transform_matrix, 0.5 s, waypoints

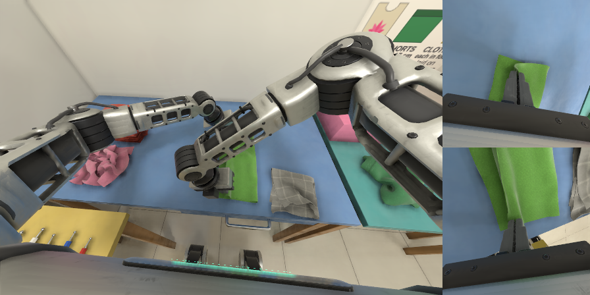R 300 13 823, 13 -34 -93, -2 -94 34, 2. L 548 9 824, 27 -41 -87, -2 -91 42, 2. Base. Head 5 52. Camera 115 6 1279, 61 5 -79, 9 -100 0
right matrix: 0.991 -0.019 0.134 0.300 0.027 -0.941 -0.337 0.013 0.133 0.337 -0.932 0.823; gripper: 0.002
left matrix: 0.963 -0.016 0.270 0.548 0.100 -0.907 -0.410 0.009 0.252 0.421 -0.871 0.824; gripper: 0.002
base: 0.000 0.000 0.000
head: 0.087 0.908

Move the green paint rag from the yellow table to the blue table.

right matrix: 0.991 -0.019 0.133 0.293 0.028 -0.941 -0.338 0.033 0.132 0.339 -0.932 0.805; gripper: 0.022
left matrix: 0.962 -0.017 0.271 0.557 0.101 -0.906 -0.412 0.029 0.253 0.423 -0.870 0.805; gripper: 0.022
base: 0.001 0.000 0.000
head: 0.087 0.907
